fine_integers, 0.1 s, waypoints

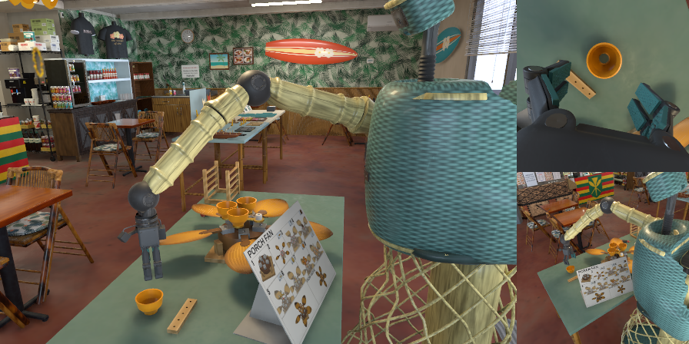R 856 145 906, -1 0 -100, 37 -93 0, 102. Base. Camera 462 1130 1491, 6 -96 -27, -100 -6 -2
85597,14503,90553,-30841,-5962,200,10212,0,0,0

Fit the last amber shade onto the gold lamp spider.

87056,15609,85662,-30765,-6421,4,10214,-9,0,-2
